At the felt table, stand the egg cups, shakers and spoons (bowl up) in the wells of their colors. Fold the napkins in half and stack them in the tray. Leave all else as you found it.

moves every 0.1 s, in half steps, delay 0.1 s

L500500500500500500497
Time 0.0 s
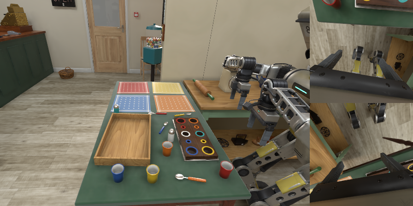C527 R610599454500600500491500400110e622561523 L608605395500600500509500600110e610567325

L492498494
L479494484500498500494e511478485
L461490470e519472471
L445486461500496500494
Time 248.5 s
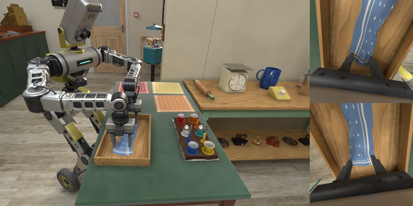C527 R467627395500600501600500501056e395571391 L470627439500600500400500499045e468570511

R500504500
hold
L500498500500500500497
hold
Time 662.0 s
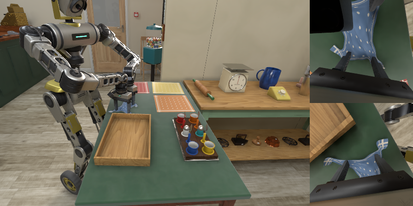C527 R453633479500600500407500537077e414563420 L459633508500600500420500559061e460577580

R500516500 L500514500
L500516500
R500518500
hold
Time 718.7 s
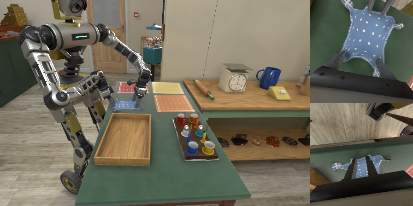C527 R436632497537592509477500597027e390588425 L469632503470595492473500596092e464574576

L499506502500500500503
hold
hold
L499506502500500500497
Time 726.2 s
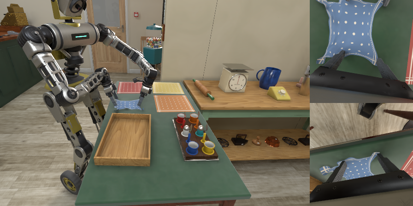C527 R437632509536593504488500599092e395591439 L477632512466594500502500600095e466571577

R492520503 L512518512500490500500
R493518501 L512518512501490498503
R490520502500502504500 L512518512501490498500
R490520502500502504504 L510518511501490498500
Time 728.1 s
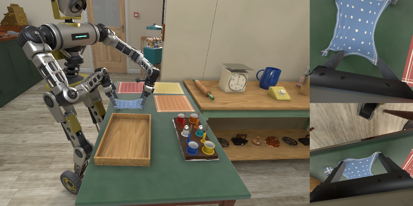C527 R437632510536593504489500599100e394591440 L480632514466594496490500599101e466570579

R491526500 L506524507
R491526500500502504503 L508526506501498498500
R491528500500502504503 L512526507
L514524508
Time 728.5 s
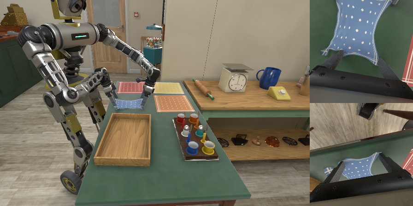C527 R437632510536593504489500599103e394591440 L480632514465594496489500599103e466570579

R489528500 L514524508501498498503
R489526500500504504500 L514524508
L516526509
R487526501499504506503 L517526507501498498500
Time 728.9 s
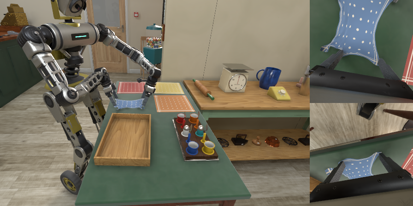C527 R437632510537593504489500599103e394591440 L482632514465594496489500599105e466570578

L517524507
R487526501 L516526509
R485528500499506506500 L516526509502498496503
R485528500499506506503 L518526510
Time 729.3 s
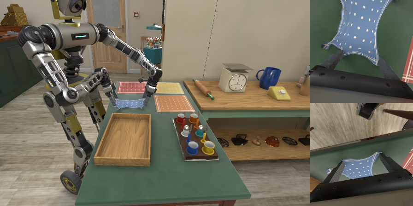C527 R436632510536593504489500599105e394591440 L484632514465593496488500599105e467570578

R484528502 L518526508502498496500
L518524510
L516524509502496496500
R482530501499508506503 L516524509502496496503
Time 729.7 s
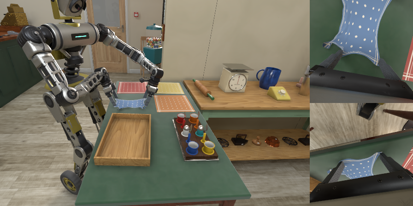C527 R436632510536593504489500599107e394591440 L486632514465593495487500599108e467569577

L518526510
L516526509
hold
hold
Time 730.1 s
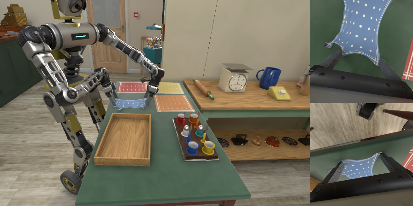C527 R436632510536593504489500599109e394592440 L487632515465593495486500599110e467569577

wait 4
R483532499
R482532497 L511524505
R481532494 L512526503
R480532491 L513526501
R481532489 L513526499
R479532493 L512526503
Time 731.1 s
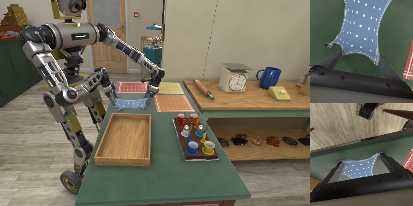C527 R436632510536593504490500600109e394592440 L488632514465593495486500599110e468569576

R477532497 L509526508
R475534502 L510528513
R475534507 L513528516
R474534510 L513528521
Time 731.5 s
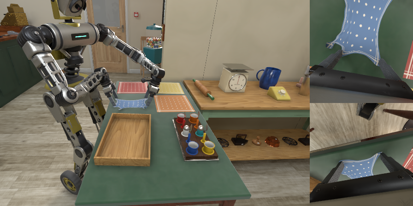C527 R436632510536593504490500600109e394592440 L488632514465593495486500599109e468569576

R473534512 L512528523
R472534510 L511528516
R472532505 L511530509
R471532501 L511530505
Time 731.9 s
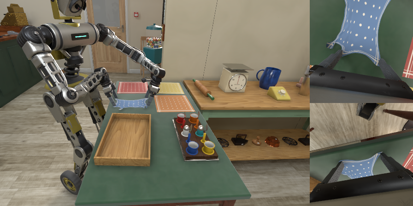C527 R436632510536593504490500599110e394592440 L489632515465593495486500599109e468569576

R470530498 L512530503
R470530498 L514530504
hold
L511530505
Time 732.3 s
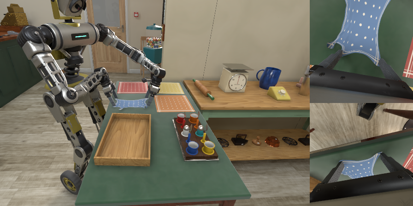C527 R436632510537593503491500600109e393592440 L489632515464593495486500599109e468569576

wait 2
R472532499
R472530499 L509526504
R475528498 L507522503
R478526499 L507520503
R481524498 L505520504
R485524500 L503518503
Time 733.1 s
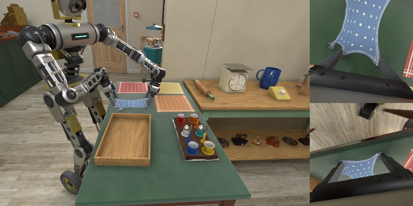C527 R436632510537593503491500600109e393592440 L489632515465594495486500599110e468569576

R487524499 L501518503
R489524500 L499520502
R493522501 L497520501
R496522500 L495520502
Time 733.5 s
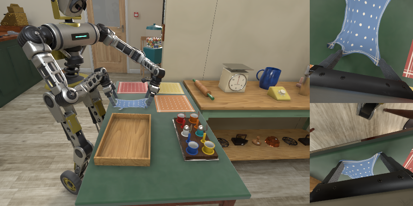C527 R436632509537593503491500600109e393592440 L489632515466594495486500599110e468569576

R497522501 L495522502500500500500
R499522502 L495520502
R502520501 L494520504
R502520501 L494520504
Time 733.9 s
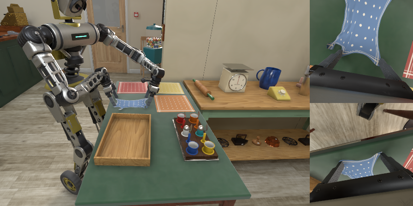C527 R437632510536593503491500600110e394592441 L489632515467594495486500599110e467569576

hold
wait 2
R498518499 L497518503
R498516499 L494516504
R498514499 L494514504
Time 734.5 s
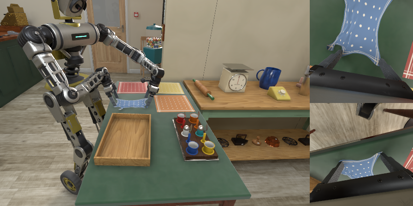C527 R437632510535594503493500600110e394592441 L488632514467594495486500599110e467569577

R498510499 L497512503
R498508499 L498508504
R498506499 L498506504
R498504499 L498504504
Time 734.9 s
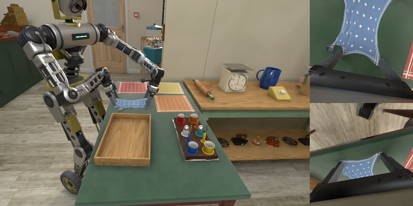C527 R437632510535594503493500600110e394592441 L488632515466594495486500599110e467569577

R498502499 L499502502
R500500500500500500500 L499500502
R500498500 L500498500
R500498500 L500498500
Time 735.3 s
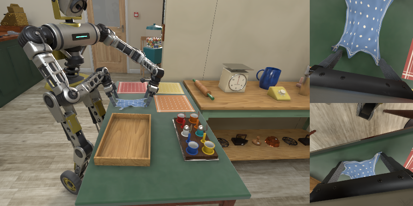C527 R437632510534594502493500600110e394592441 L488632515466594495486500599110e467569577

hold
R500500500
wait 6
R500498500 L499498497
R499494497 L500494496
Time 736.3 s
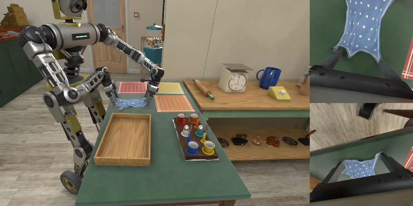C527 R437631510534594503493500600110e394592441 L488631515466594495486500599110e467569578

R500488496 L501488494
R501484492 L501486494
R501484492 L501484494
R501484492 L501482494
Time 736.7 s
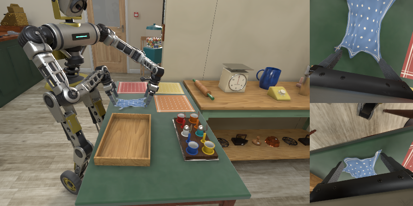C527 R437629509534594503493500600110e395591441 L488629514466594495486500599110e468569577

R501484494 L501484494
R501488494 L501488494
R502494496 L500492496
R501498498
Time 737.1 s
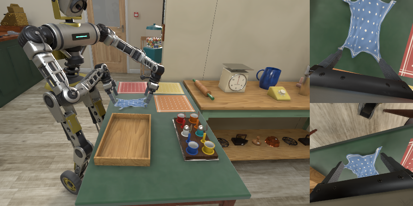C527 R437625507534594503493500600110e395591440 L488626513466594495486500599110e468568577

hold
hold
R502500496500496500497 L501502498500502500495
R503500493500490500490 L501502494500504500485
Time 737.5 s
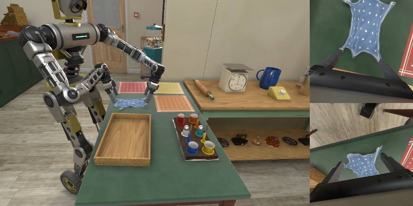C527 R437625507534594503492500600110e395591440 L488625512466594495486500599110e469568576

R506500485500484500500 L498500488500506500500
R508502482500480500494 L497500486500508500489
R511502481500478500500 L496502485500510500500
R510500482500478500493 L496502483500510500490
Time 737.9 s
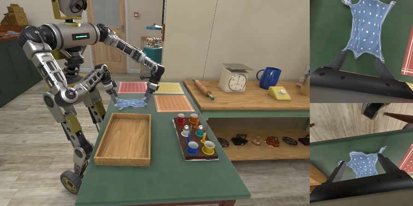C527 R439625504534594507480500598094e395589435 L487625510466594497491500600084e469568574

R509500480500478500500 L498500484500510500500
R509502480499478502493 L498500484500510500489
R511502481499478502500 L498502484500508500500
R511502481500478500493e505480467 L496504483500508500490
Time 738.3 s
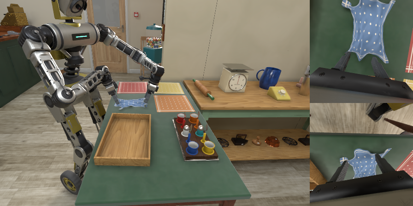C527 R441625500532594512464500593080e396586428 L487626506466594499498500600063e470568570

R509504480500478500500 L498504484500510500500
R509504480500478500496 L498502484500510500492
R508504482500480500500 L497502486500508500500
R506504485502484501497 L498504488500506500497
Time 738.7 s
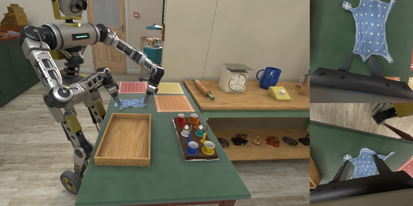C527 R443626495529594517449500586069e397582422 L486626503466594502505500600045e471569566

R507502490500488500500 L498502490500506500500
R505502493500492500500 L498502495
L499502497
hold
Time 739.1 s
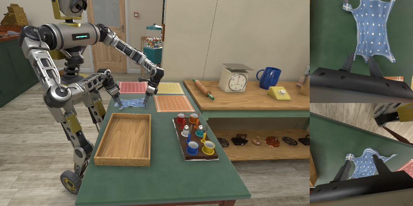C527 R444627493528594520442500582066e396580418 L486627501466594503508500600042e471569563

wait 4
L500498500
hold
hold
hold
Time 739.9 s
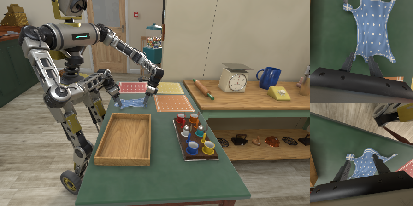C527 R444627493528594520442500582066e396580418 L486626501466594503508500600042e471569563

R500502500 L502502501
R501506498500498500500 L504506500
R501512498 L506512501
R501514498 L507514499500502500500
R501514498 L506514501
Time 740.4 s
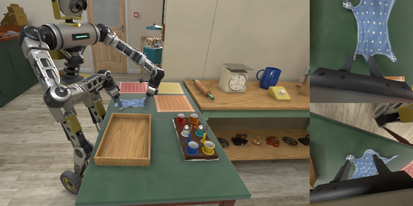C527 R444628493528594520442500581066e396580418 L487628501466594503508500600042e471569563

R499514497 L506514501
R498514499 L506514501
R500512500 L503514499
R502510501 L500510500
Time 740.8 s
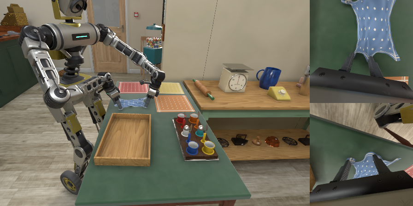C527 R444631493527594520442500581066e395581418 L488631501466594503509500600042e471569561

R500506500 L500506500
R500504500500500500497 L500504500500500500497
R500506500500500500496
hold
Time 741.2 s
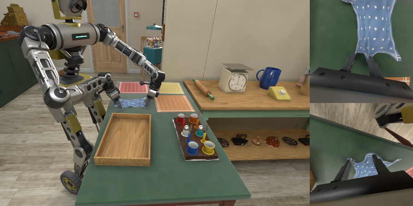C527 R444632493528594520442500581062e395581419 L488632501466594503509500600039e470570561

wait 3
R500504500500500500503 L500504500500500500503
hold
hold
R498506499499500502497
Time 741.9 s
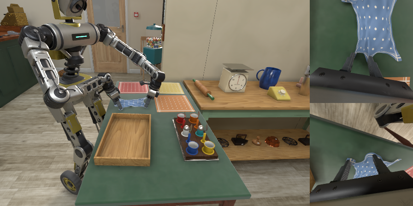C527 R444632493528594520442500581065e394581418 L488632501466594503509500600039e471570561

L499504502
L499504502500500500497
hold
hold
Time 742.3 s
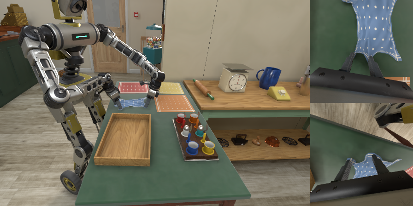C527 R444632493528594520442500581062e395581419 L488632501466594503509500600039e471570561

hold
R500504500500500500503
hold
L500504500502500501503
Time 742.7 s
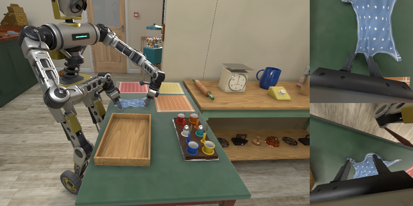C527 R444632493528594520442500581065e395581419 L488632501466594503509500600039e470570561

R499506497499500502497
L499504502500500500497
hold
R500504500
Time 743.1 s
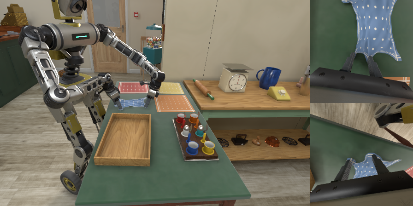C527 R444632493528594520441500581062e395581418 L488632501466594503510500600039e471570561

R500506500 L500506500
R500512500 L500510500
R500516500500500500503 L499514502
L499516502500500500503
R499518497499500502497 L499518502
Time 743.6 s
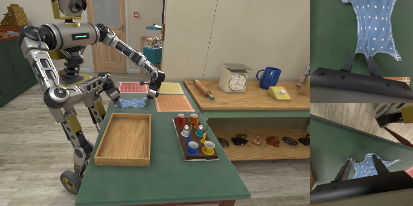C527 R444632493528594520441500581065e394581419 L488632501466594503510500600039e470570561

R499520497
L499518502502500501497
R499520497498500504496
R499520497498502504510 L499520502500500500505
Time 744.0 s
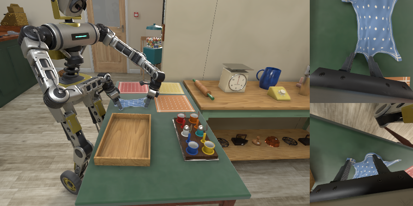C527 R444632493529593521441500581065e394581418 L488632501466594503509500600039e471570560

R497520497499504502500 L499520502500498500500
R496520494499508502493 L500518500500496500508
R496522494498510504500 L500518500
R494520493498510504500 L500520500502496501504
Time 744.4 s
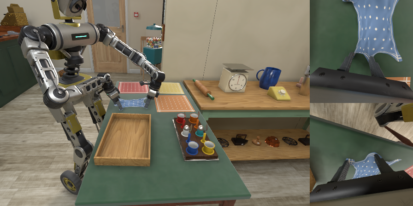C527 R444632493530593520443500582068e394582419 L488632500467594503508500600047e471570560

R494520493498512504503 L501520498
R495520491498512504505 L501520498500496500505
R495520491498512504500 L501518498500496500500
R493520491498514506503 L501518498500496500504
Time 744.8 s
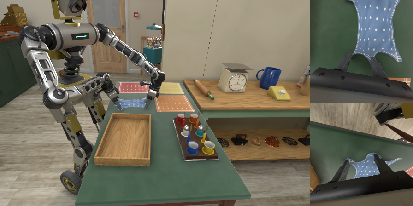C527 R444632493531593518449500586072e393583419 L489632500466594502506500600056e471570560

R493520491498514506500 L502518496500496500500
R492520492498514504503 L502520496500496500505
R493522491498514504500 L501520494500496500500
R493522491498514504503 L502518496500496500504
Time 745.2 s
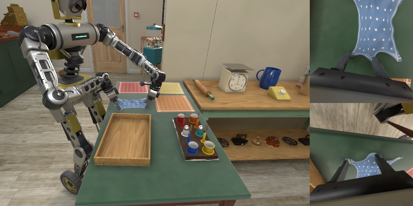C527 R443632492533593515457500590078e391584420 L489632499466594501504500600065e471570559

R493522491498514506500 L502518494500496500500
R491522492498512506500 L502518496500496500504
R492522492498512506500 L502518496500496500500
R493522491498512504504 L502520496500496500504
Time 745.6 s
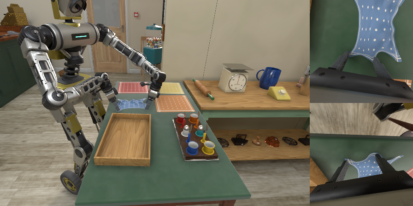C527 R443632491534593513465500594081e390586421 L489632498466594500501500600072e471570558

R493522491498512504500 L502520494500496500500
R493520491498512506500 L502518496500496500503
R493522491498512506500 L502518496500496500500
R493522491498510506500 L501518498500496500500
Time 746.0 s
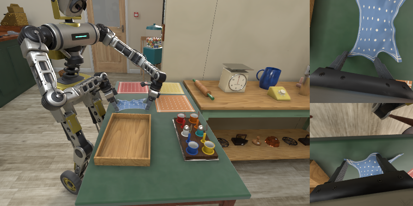C527 R442632491535593510472500596085e389587422 L490632497466594500499500600079e471570557

hold
R494522493498504504503
R494522493498502504500
hold
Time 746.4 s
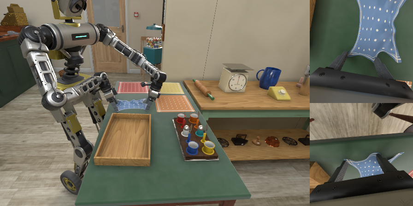C527 R442632490535593509476500597088e388587422 L490632497466594499497500600079e470570557

R496522494499502506497
R496522494499502506490
hold
R495522496498500506509
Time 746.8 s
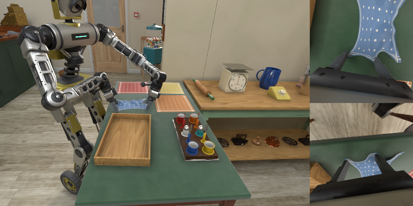C527 R442632490535593509477500597078e388587422 L490632497466594499497500600079e470570557

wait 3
L500520500
R494524498
R494526498 L500522500
R494528498498500504503 L500522500500500500503
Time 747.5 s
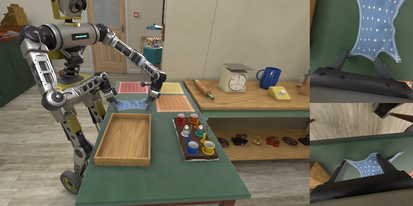C527 R442632490535593508477500597086e388587422 L490632497466594499497500600079e470570557

R493528495
R493528495498504506503 L500524500500498500504
R492528492 L501522498
R492528492499506506503 L501524498500498500504
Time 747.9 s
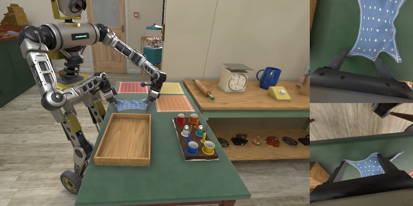C527 R442632490536593508478500597091e388587422 L490632496466594499497500600085e470570557

R491530492 L502524496
R491530492498506506504 L501524498500496500504
R491528492499508506500 L502522496
R489528491499508506503 L502522496500496500504
